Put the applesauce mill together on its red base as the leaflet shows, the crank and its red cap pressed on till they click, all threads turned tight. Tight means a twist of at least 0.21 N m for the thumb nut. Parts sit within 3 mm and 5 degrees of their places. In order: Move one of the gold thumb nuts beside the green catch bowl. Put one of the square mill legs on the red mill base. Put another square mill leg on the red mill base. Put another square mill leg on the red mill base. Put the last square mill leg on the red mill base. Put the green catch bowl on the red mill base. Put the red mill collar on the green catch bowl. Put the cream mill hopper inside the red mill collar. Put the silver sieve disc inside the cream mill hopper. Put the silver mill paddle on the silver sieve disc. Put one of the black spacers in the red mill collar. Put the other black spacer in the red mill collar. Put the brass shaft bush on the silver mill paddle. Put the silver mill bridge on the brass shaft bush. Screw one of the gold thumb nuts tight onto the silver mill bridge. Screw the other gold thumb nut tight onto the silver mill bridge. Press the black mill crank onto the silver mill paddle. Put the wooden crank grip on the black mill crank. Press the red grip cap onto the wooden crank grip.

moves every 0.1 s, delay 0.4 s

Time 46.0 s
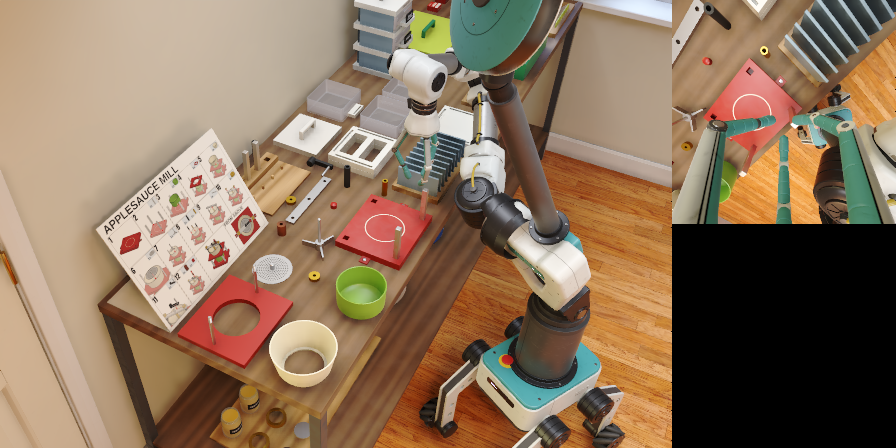C543 R555794606501600498596499473030t500479700i518511700m481511700e605758671

R430493522501514501500
R430494524501513501500
R430495524501512501500
R430496525501511502500
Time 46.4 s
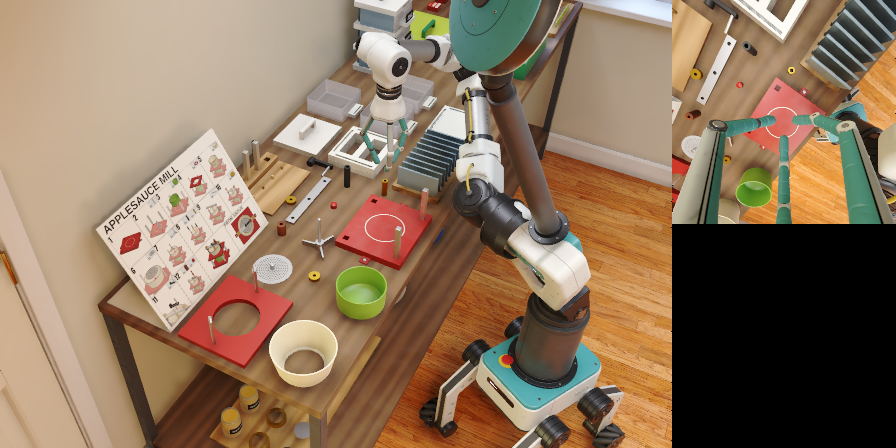C543 R531786612501600499590498457030t500479700i518511700m481511700e595749667

R430497525501511502500e461479478
R431498526501510502500e460480475
R431499526502508501500
R431502526502507501500
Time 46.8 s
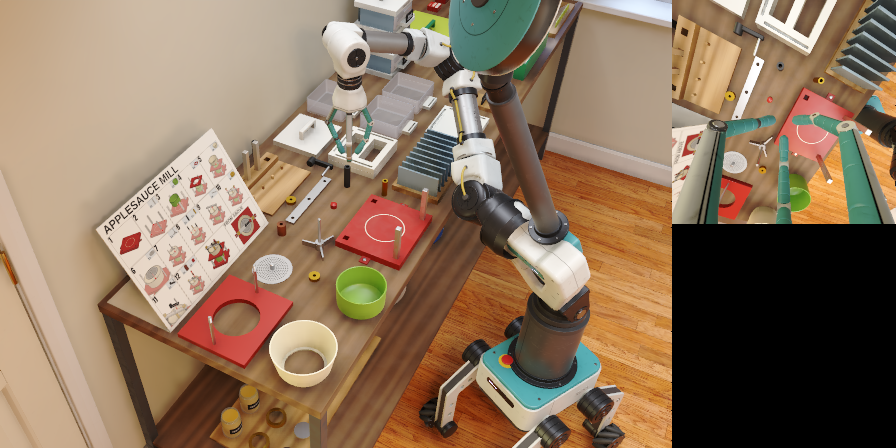C543 R511785618502600499584498446030t500479700i518511700m481511700e582743663

R431504526501506501500
R432507527501505502500
R432509527501504502500
R433514526501504502500
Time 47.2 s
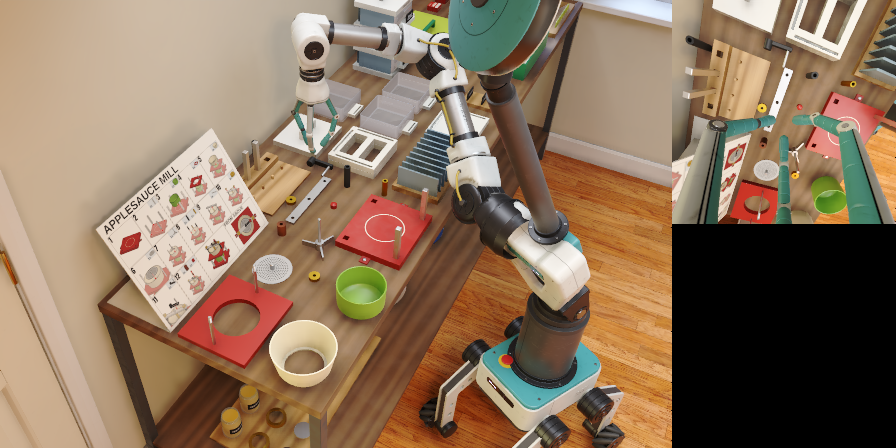C543 R486784628501600500577499437030t500479700i518511700m481511700e570737656

R434518525
R440522522
R449524519501502502500
R465523513
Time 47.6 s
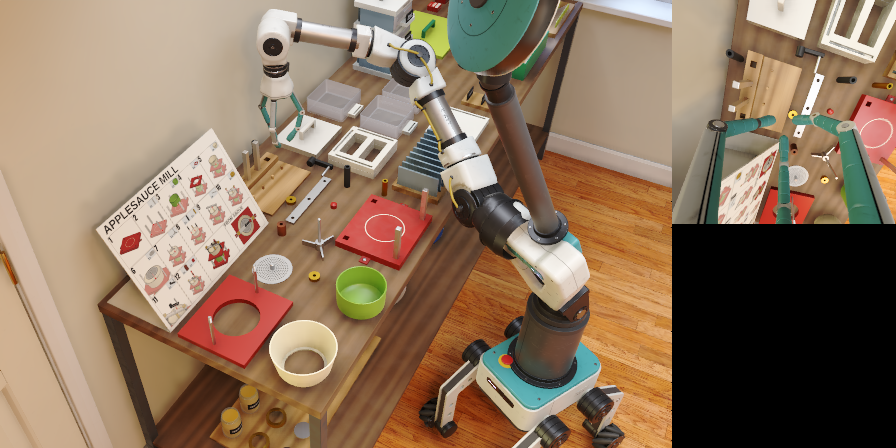C543 R464787636501600500574499432030t500479700i518511700m481511700e553737648

R481520507
R493512503500500501500
hold
hold
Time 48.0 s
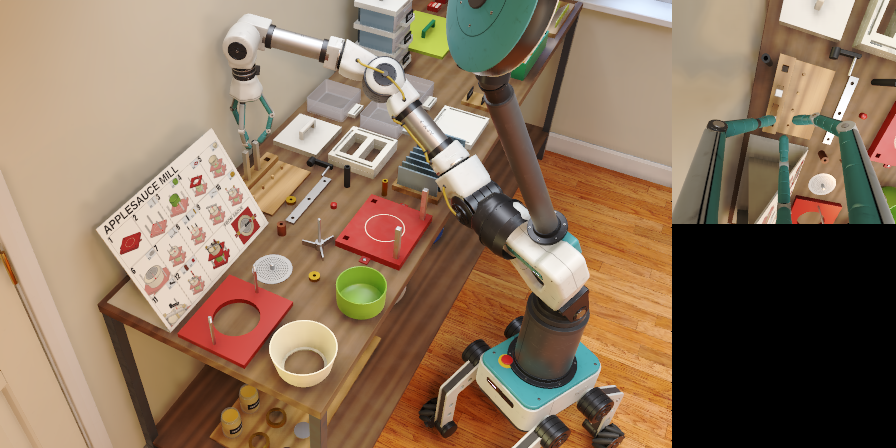C543 R444794643501600500572499431030t500479700i518511700m481511700e534742638

R502500499
hold
hold
hold
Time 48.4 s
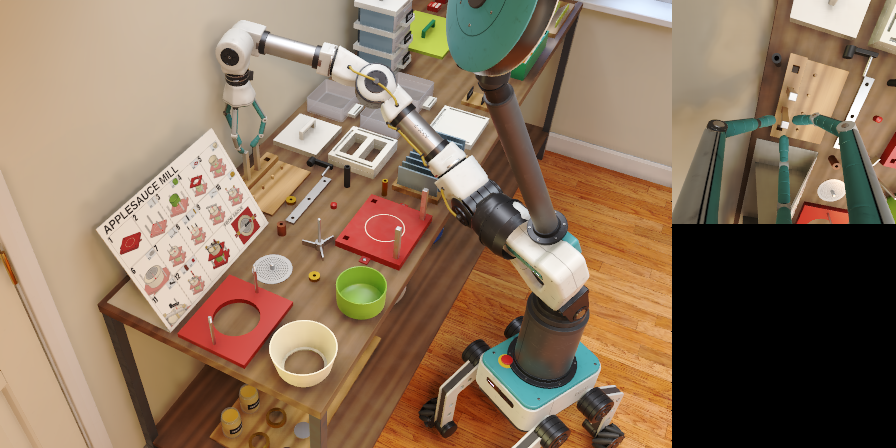C543 R441798645500600500572500430030t500479700i518511700m481511700e529746636

R503506497
R504512495
R504517496
R503517497t500503500i498498500m503498500
R503513499t500505500i496497500m505497500
Rt500505500i496497500m505497500
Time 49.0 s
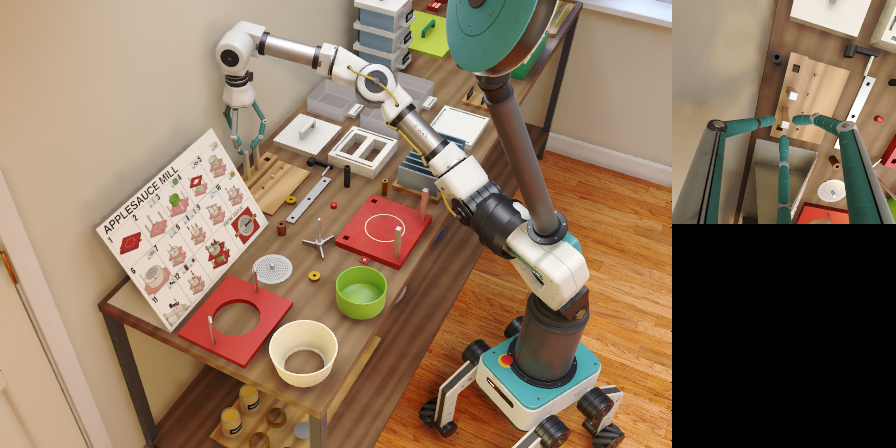C543 R441800644500600500572500430030t500479700i518511700m481511700e529746636

Rt500505500i496498500m505497500
R502500499t500505500i496498500m505497500
Rt500505500i496498500m505497500
R502499499t500505500i496498500m505497500
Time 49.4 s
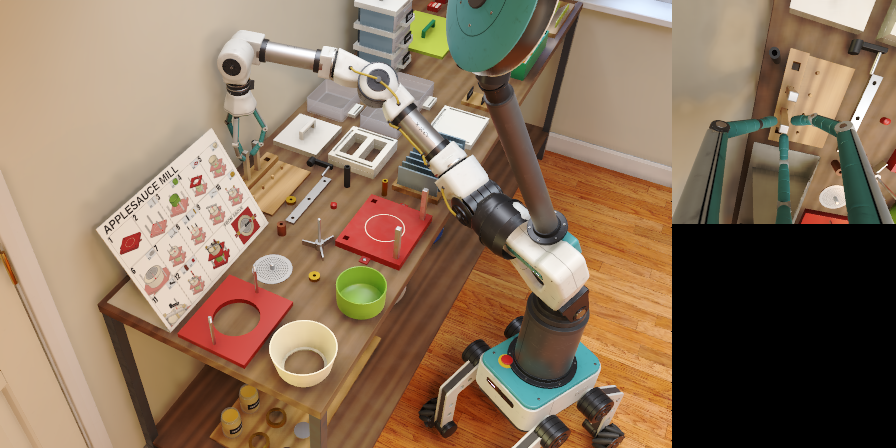C543 R441805644500600500572500430022t500483700i515509700m485508700e531747639

Rt500503498i495497498m505497497
Rt500505498i492495497m508495496
Rm508496496
Ri493496497
Rt500505498
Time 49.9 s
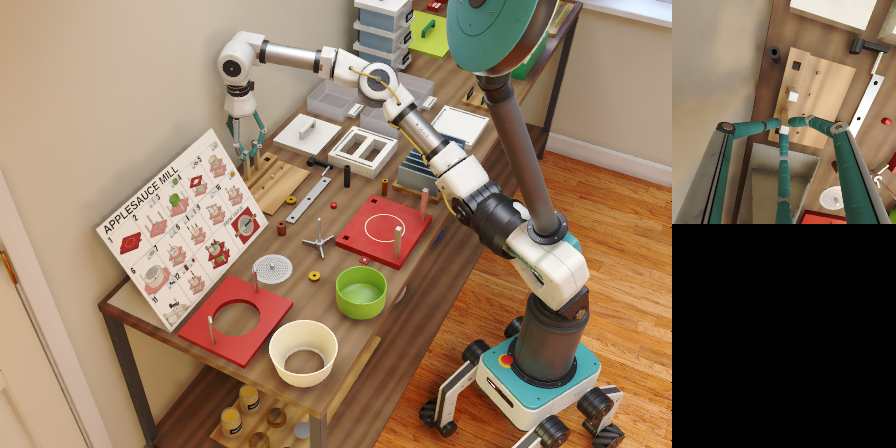C543 R441806644500600500572500430012t500488700i512507700m490506701e531747639

hold
hold
hold
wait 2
R503498499
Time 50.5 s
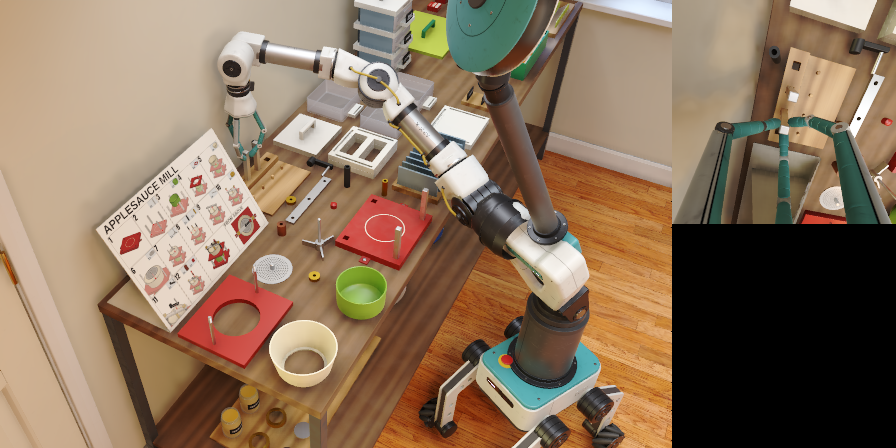C543 R441806644500600500572500430011t500488699i512506699m490505699e531747639

hold
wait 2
R503488499
R504478499
R509475494
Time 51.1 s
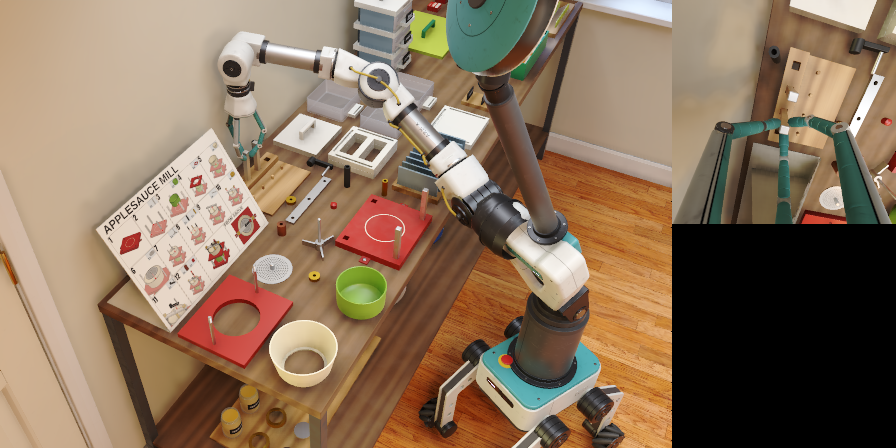C543 R441806644500600500572500430011t500488699i512507699m490505699e531747639

R516479488
R529484478
R542486469
R552486461
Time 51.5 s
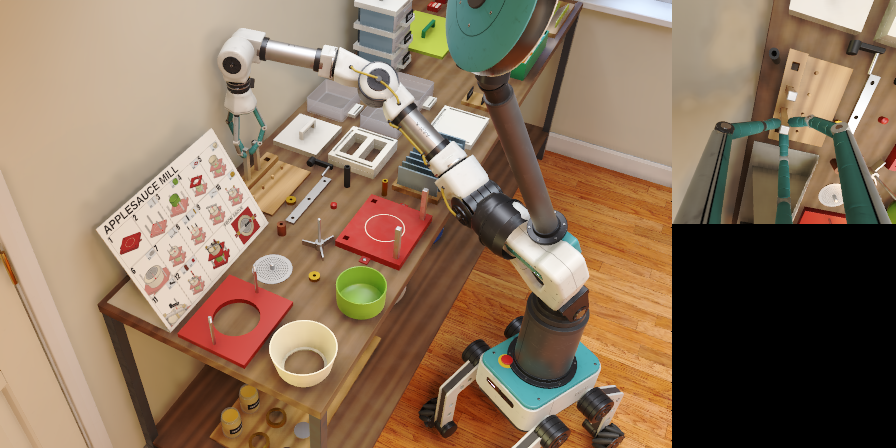C543 R441803644500600500572500430011t500488699i512507699m490505699e531746639

R556486457
R558488456
R558489456
R558489456
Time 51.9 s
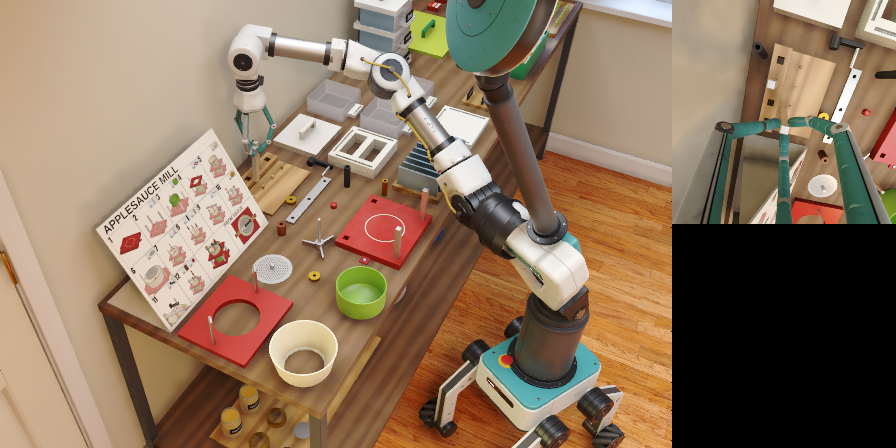C543 R450797637500600500572500430011t500488699i512507699m490505699e538742641

R558489456
R558490456e526495509
R557492455m507497498
R556495454
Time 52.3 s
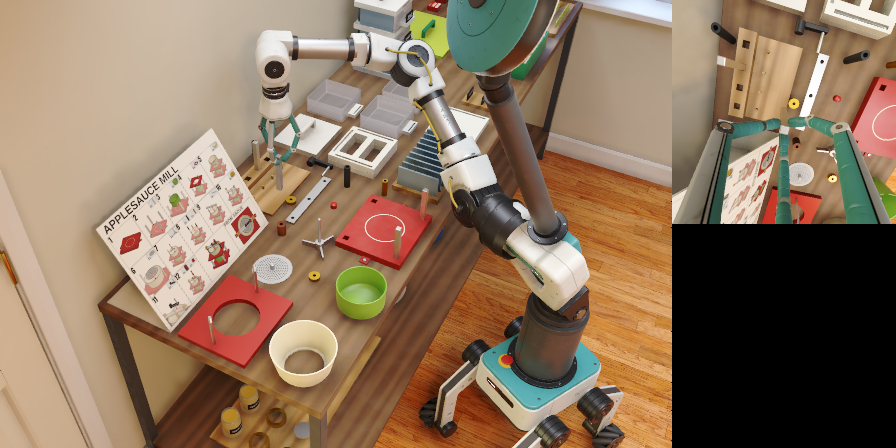C543 R465794625499600501572501430011t500488699i512507699m490505699e552736647

R555499453
R554505452
R552510453e504505506
R547514456499501499500e498508507
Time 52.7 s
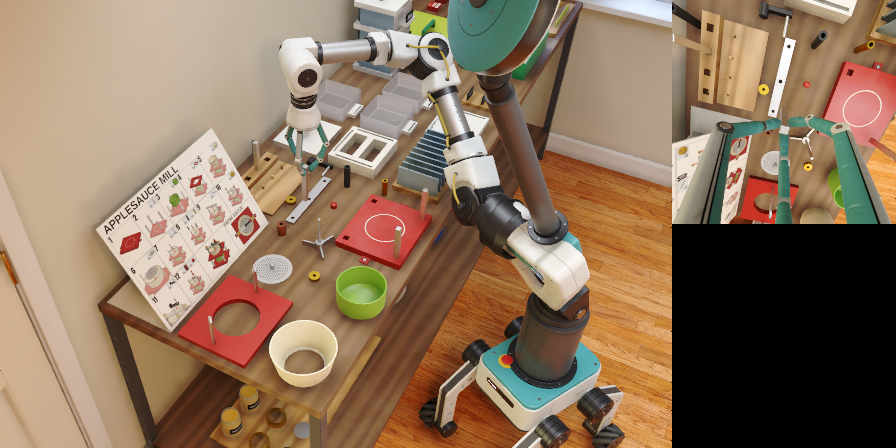C543 R485791609499600501572501430011t500488699i512507699m490506700e563733650

R539516462e495507505
R527516474e495505503
R517515485
R508511493
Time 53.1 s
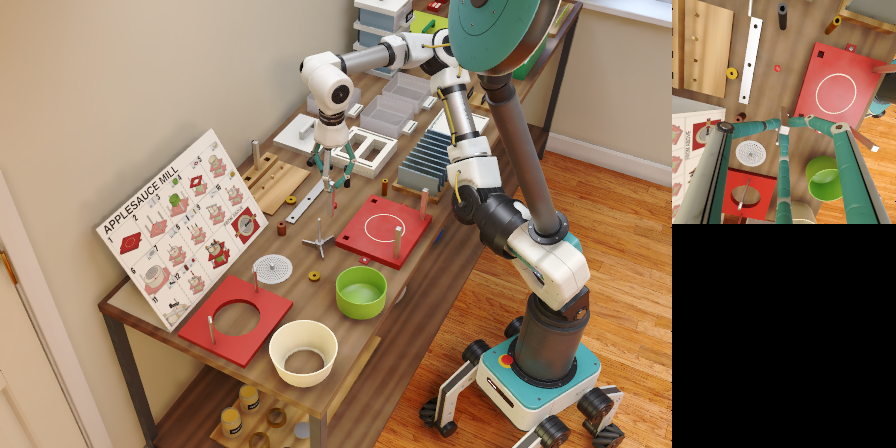C543 R502793594499600501572501430011t500488699i512507699m490506700e570731651

hold
hold
hold
hold
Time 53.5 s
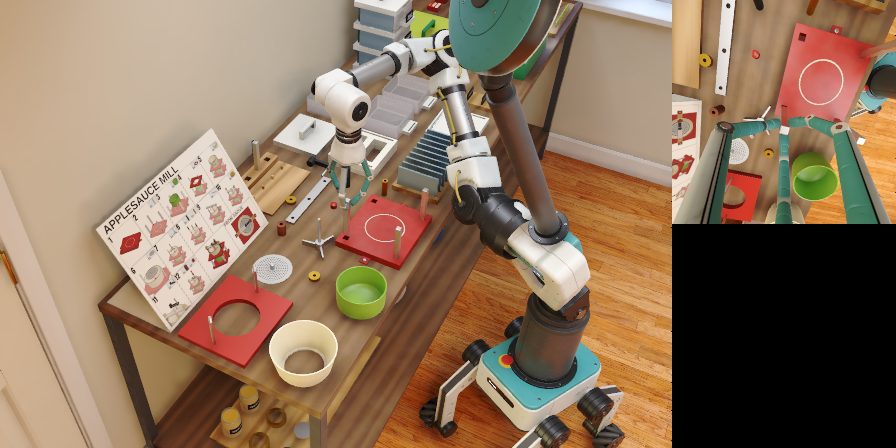C543 R510799585500600501571501430011t500488699i512507699m490506700e570732652

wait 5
R501498500
R500499500t500504499i492496497m508497497
hold
hold
R501498500
hold
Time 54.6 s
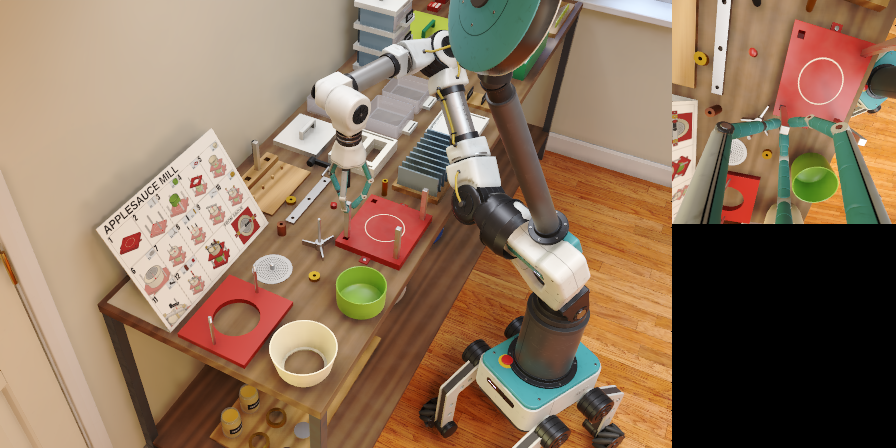C543 R510800585500600500571500430011t500488699i512507699m490506700e569733653

hold
R500502500501499500500
R499505500501498499500
R499508500
R500509500
R501510500
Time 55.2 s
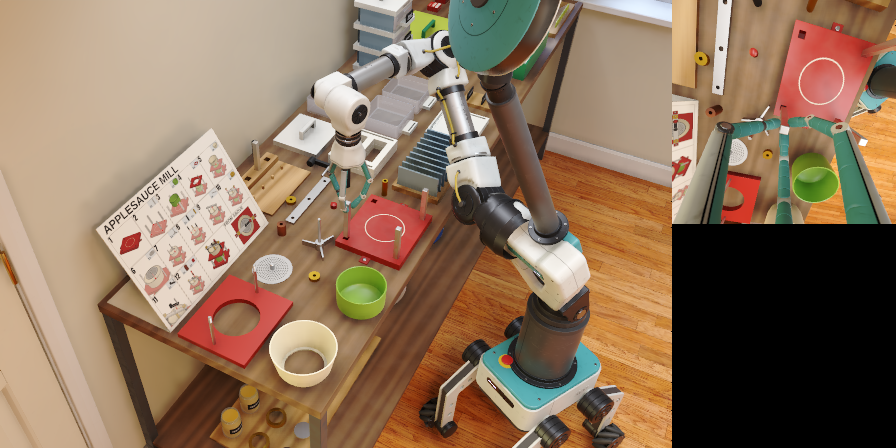C543 R510800585500600500571500430011t500488699i512507699m490506700e569733653

R502511500
R502508500
hold
hold
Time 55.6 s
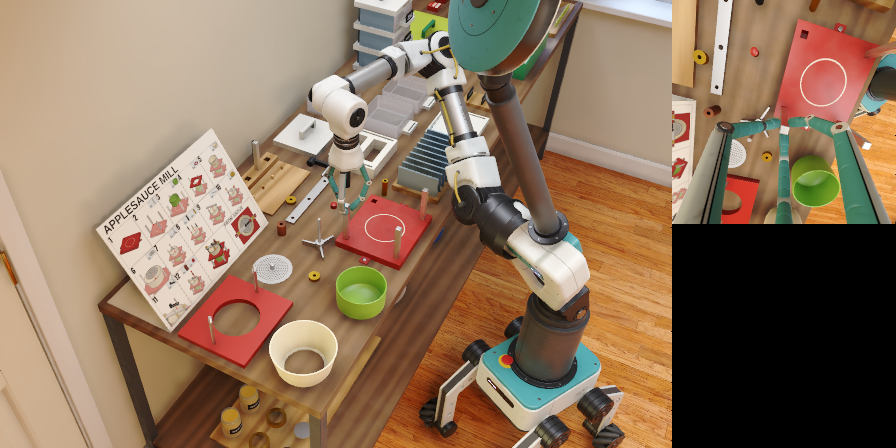C543 R509802585501600501572500431011t500488699i512507699m490506700e568734652

hold
hold
R501499500t500502500i496498499m504499499
Rt500501500i500500501m500500501
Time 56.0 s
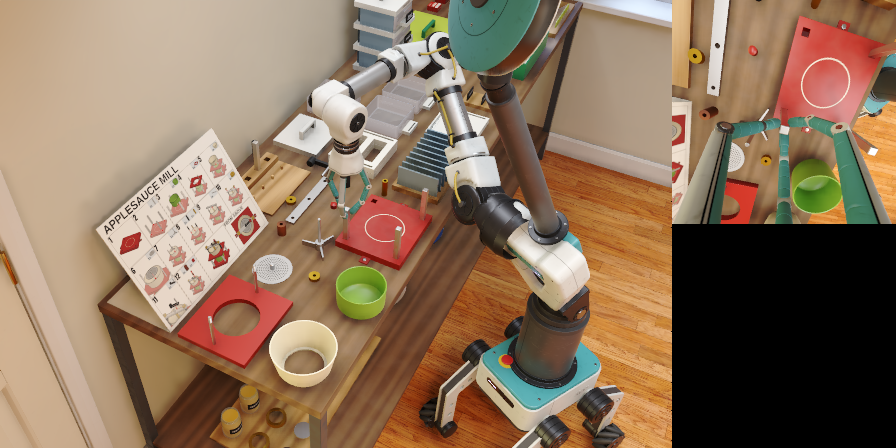C543 R509806585501600501572500431011t500488699i512507699m490506700e567735653

Rt500499500i501501500m499501500
Rt500498500i501501500m499501500
Rt500497499i502501499m498501499
Rt500497500m498501500
Rt500493500i505503500m493504500
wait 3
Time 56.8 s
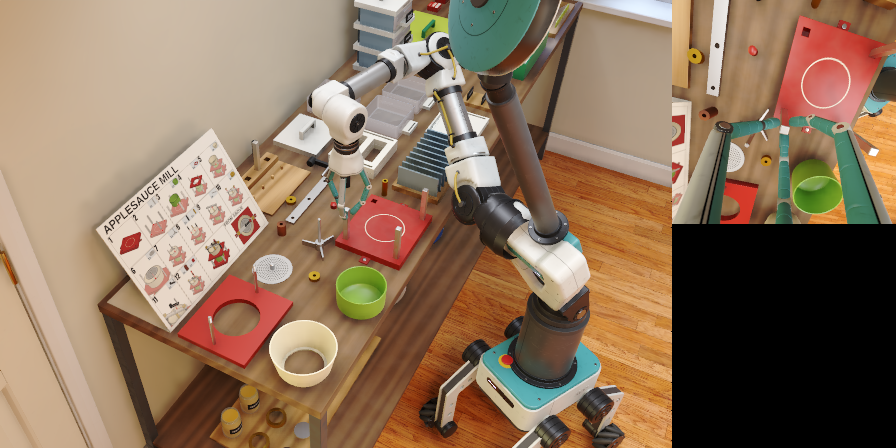C543 R509806586501600501572500431016t500486699i514508700m488507700e567735653

R501493499
R501484499
R498477504
R493475511
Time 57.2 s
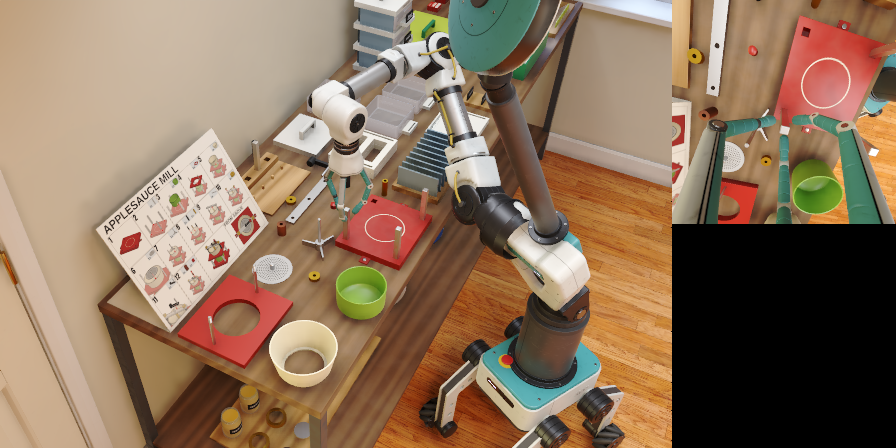C543 R509806586501600501572500431029t500479699i518511700m482511700e567735653

R483474522
R471473533
R461474541
R454476546
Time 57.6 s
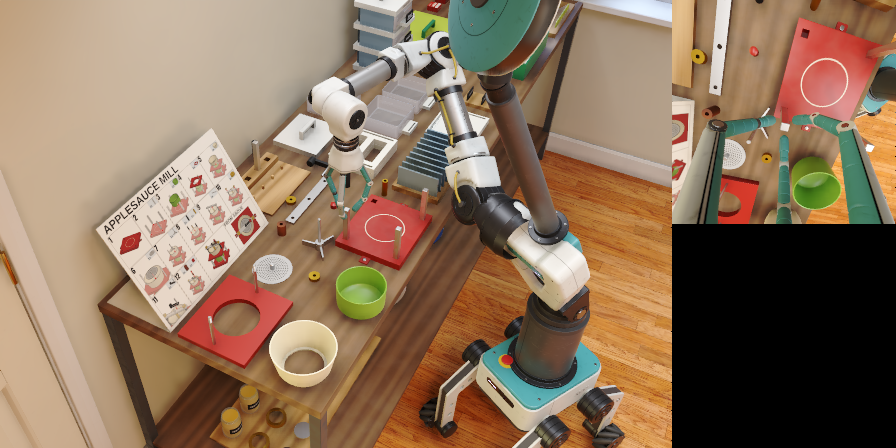C543 R509803586501600501572500431030t500479699i518511700m482511700e568734653

R450480547
R448484547
R447489548501500501500
R447494548
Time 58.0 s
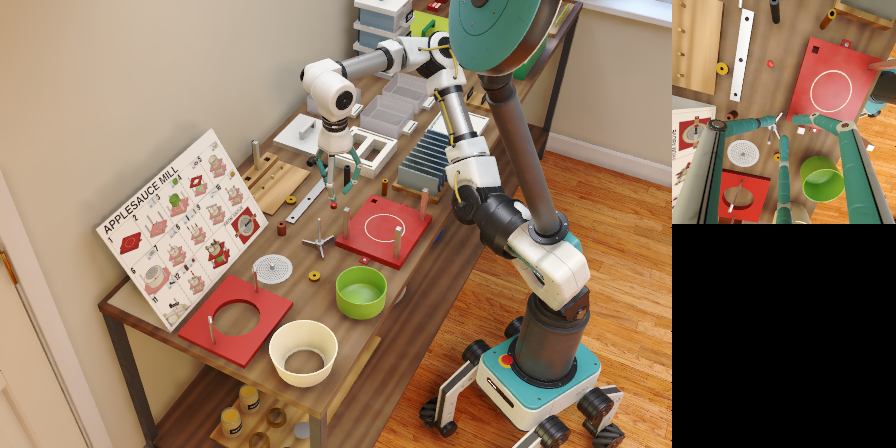C543 R501794594501600500572499431030t500479699i518511700m482511700e567734653

R448498550501500502500
R449502551
R451505553
R454507555
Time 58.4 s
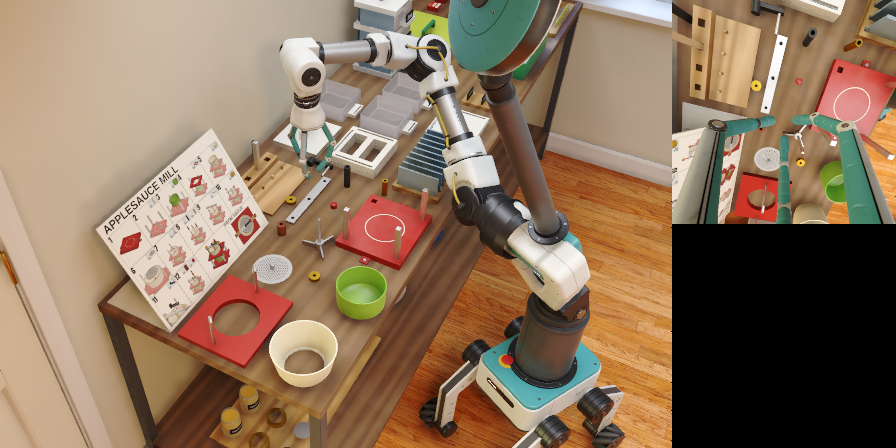C543 R484789609502600500572499431030t500479699i518511700m482511700e561735651

R457509557
R459510559501501502500
R464511557
R470511554
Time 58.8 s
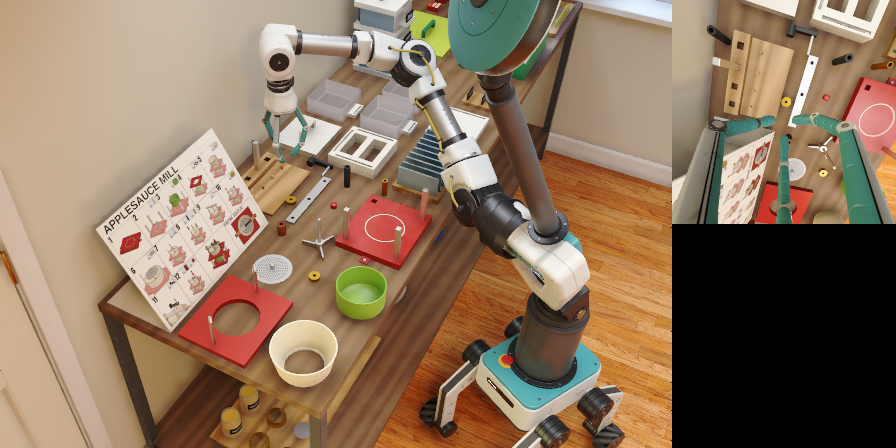C543 R467790626501600500572499431030t500479699i518511700m482511700e552738649

R478512542
R488513527
R495512513
hold
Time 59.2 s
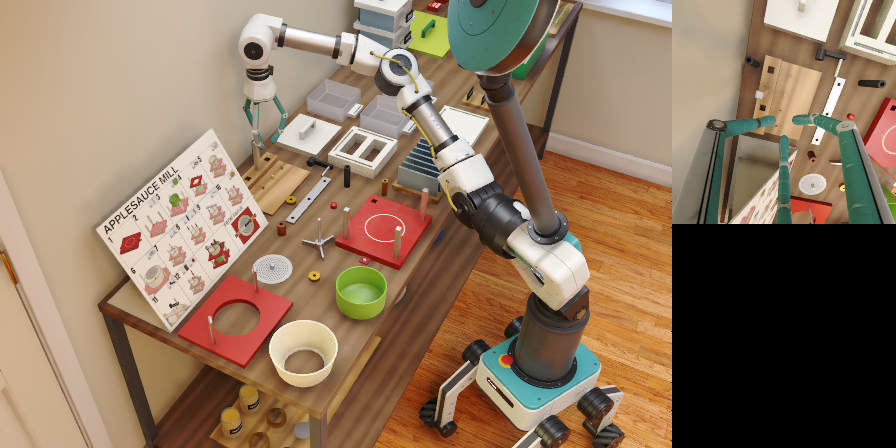C543 R453793644501600500572499431030t500479699i518511700m482511700e541742645

hold
hold
hold
hold
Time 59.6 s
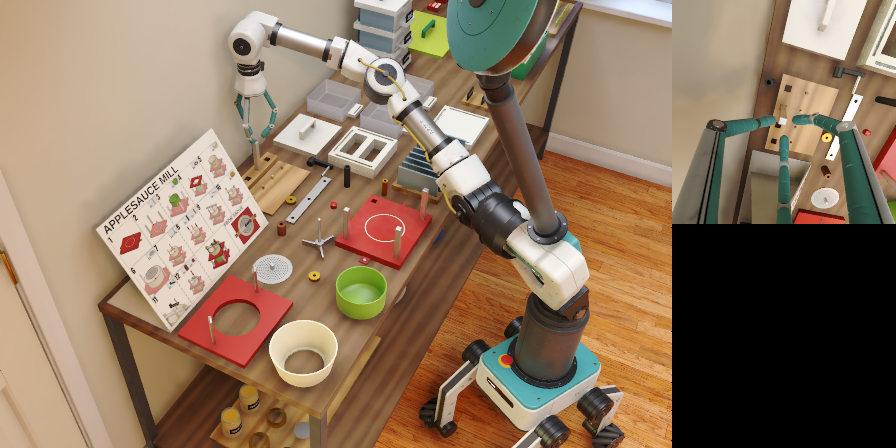C543 R447798655500600500572500430030t500479699i518511700m482511700e535747643

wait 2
R502506498499500500500
R502513498
R502518498
R502518498t500502501i497498500m503498500
R503512498t500504501i495497500m505497500
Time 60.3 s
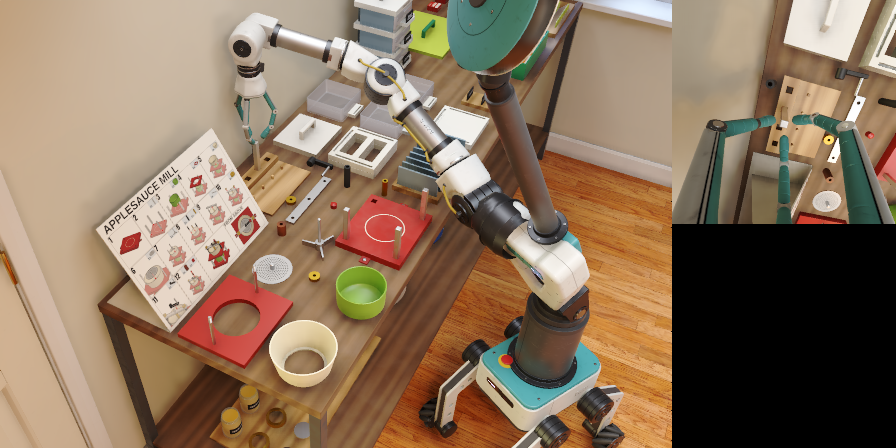C543 R447799655500600501572501430030t500479699i518511700m482511700e535747644

R503507499t500505500m505497500
Rt500507500i495497500m505497500
Rt500506500i495497500m505497500
Rt500506500i495497500m505497500
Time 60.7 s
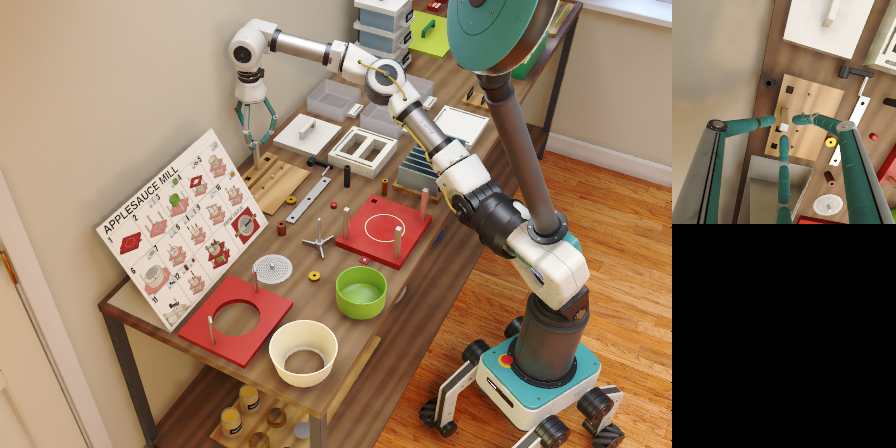C543 R447804655500600500572500430028t500479700i518510700m482510700e536749646

Rt500503499i498499499m503498499
Rt500506497i493496496m508495496
Rt500506497i492495496
hold
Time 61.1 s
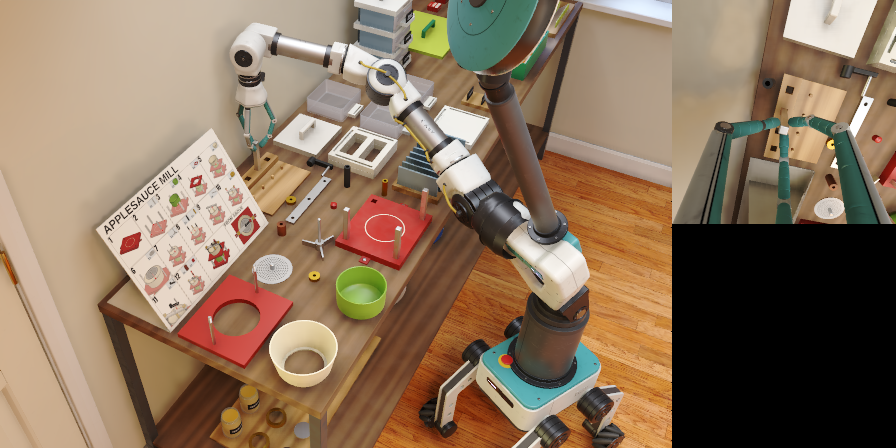C543 R447806655500600500572500430014t500487700i512507700m488507700e537750647

R502498499
Ri493496498m507496498
hold
hold
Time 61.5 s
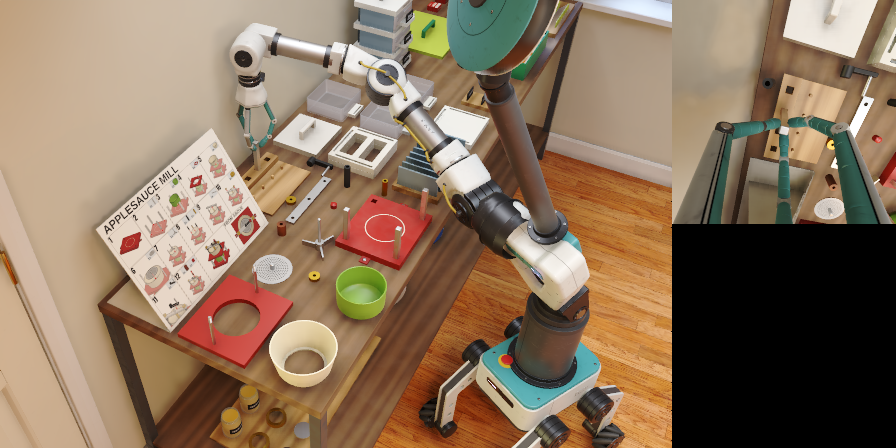C543 R447806655500600500572500430011t500488699i511506699m490506699e536750647

hold
hold
R503498499
hold
hold
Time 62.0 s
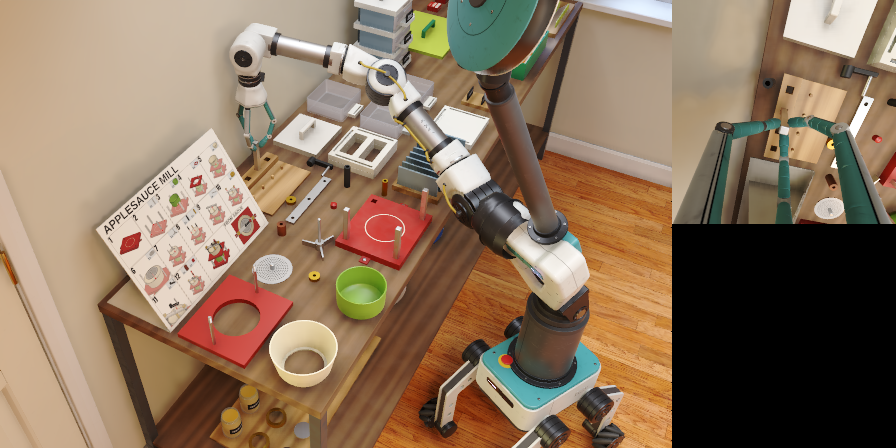C543 R447806655500600500572500430012t500488699i511507699m490506700e536750647

R503498499
Rt500505499i492495497m508497497
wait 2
R503488499
R504479499
R509475497
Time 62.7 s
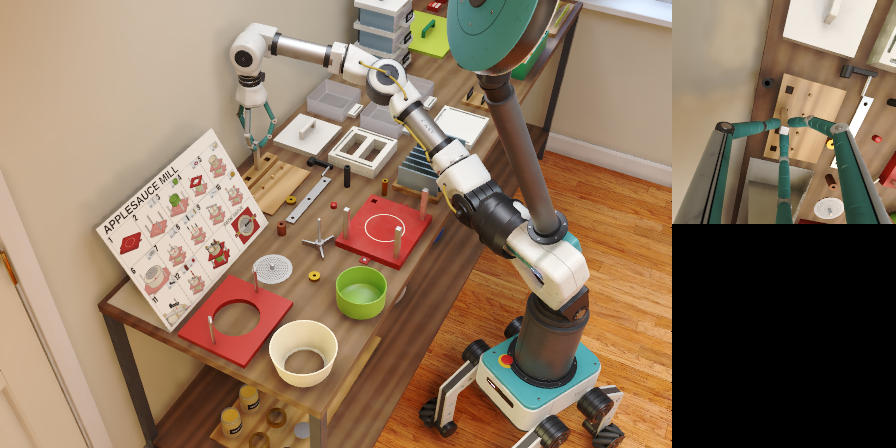C543 R447806655500600500572500430012t500488699i511506699m490506700e537750647

R517478495
R534481491
R549482486e538497527
R560482481
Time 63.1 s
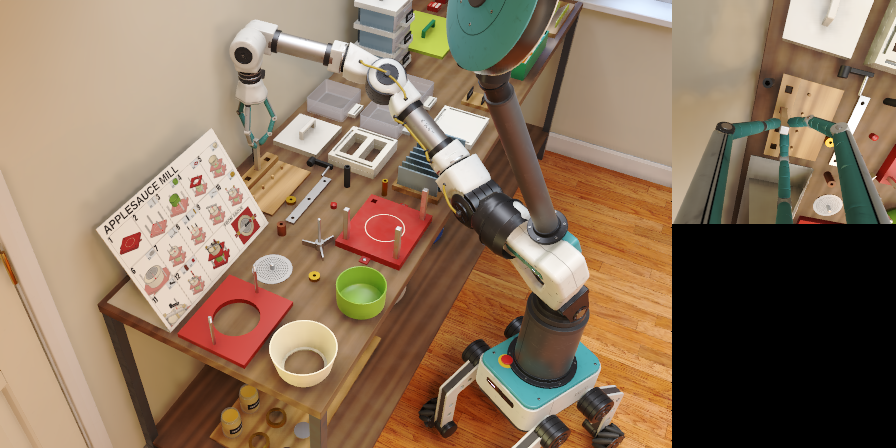C543 R447802655500600500572500430011t500488700i511506699m490506700e536749646

R565483477e551495527
R566486474e553490519
R567488472e552489515
R566491470
